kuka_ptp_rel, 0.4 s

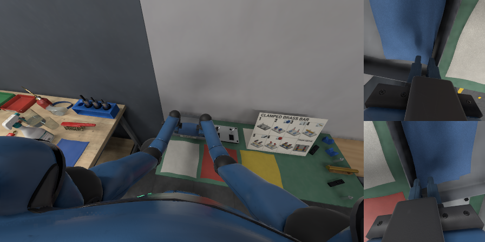R joints -16 29 55 -1 -79 -73, 598 -68 886, 9 1 -100, 100 -1 9, 16. L joints -10 26 60 -1 -81 -80, 598 129 885, 9 0 -100, -100 1 -9, 16. Torso joints 815. Base. Head 9 54. Camera 103 11 1731, 57 9 -81, 15 -99 0

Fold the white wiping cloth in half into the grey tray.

R: PTP_REL {A1 -0.44, A2 -2.62, A3 10.27, A4 -0.51, A5 -7.67, A6 0.27}
R: GRIP(21.1)
L: PTP_REL {A1 -0.11, A2 -2.43, A3 9.97, A4 0.00, A5 -7.45, A6 0.01}
L: GRIP(20.2)
